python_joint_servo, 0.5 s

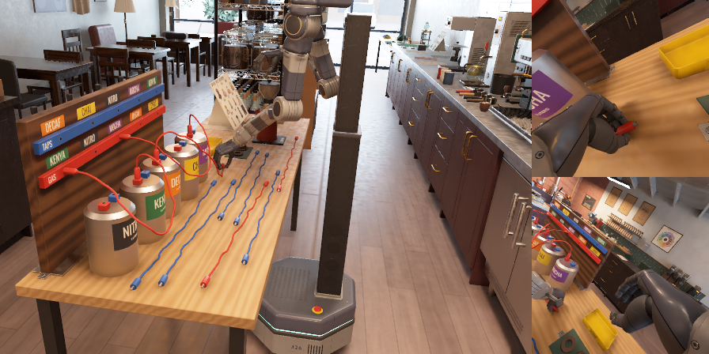R joints -4 -21 66 128 86 -96 -56, 290 -272 397, 37 30 -88, 78 41 47, 26, tips 15 26 124, 21 67 125, 4 67 125, -12 68 121, -28 70 109. L joints -28 9 -27 51 -46 -47 103, 409 -19 16, 11 -13 -99, -96 -28 -7, 15, tips 14 -30 125, 21 -60 126, 4 -60 126, -13 -60 121, -28 -60 109. Torso joints 826. Base. Camera -53 1833 734, 13 -92 -37, -99 -16 4
right.servo_j([-0.064, -0.361, 1.157, 2.241, 1.506, -1.677, -0.986])
right.gripper.move(0.026)
right.move_thumb(0.015, 0.026, 0.124)
right.move_index(0.021, 0.067, 0.125)
right.move_middle(0.004, 0.067, 0.125)
right.move_ring(-0.012, 0.068, 0.121)
right.move_little(-0.028, 0.070, 0.109)
left.servo_j([-0.496, 0.164, -0.465, 0.883, -0.801, -0.818, 1.805])
left.gripper.move(0.015)
left.move_thumb(0.014, -0.030, 0.125)
left.move_index(0.021, -0.060, 0.126)
left.move_middle(0.004, -0.060, 0.126)
left.move_ring(-0.013, -0.060, 0.121)
left.move_little(-0.028, -0.060, 0.109)
torso.move(0.826)
base.move(0.000, 0.000, 0.000)

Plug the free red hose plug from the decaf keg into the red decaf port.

right.servo_j([-0.067, -0.357, 1.160, 2.242, 1.504, -1.678, -0.982])
right.move_ring(-0.012, 0.069, 0.121)
right.move_little(-0.027, 0.069, 0.109)
left.servo_j([-0.499, 0.167, -0.467, 0.866, -0.811, -0.812, 1.821])
left.gripper.move(0.000)
left.move_thumb(0.018, -0.061, 0.112)
left.move_index(0.020, -0.043, 0.119)
left.move_middle(0.004, -0.054, 0.122)
left.move_ring(-0.013, -0.055, 0.121)
left.move_little(-0.028, -0.057, 0.109)
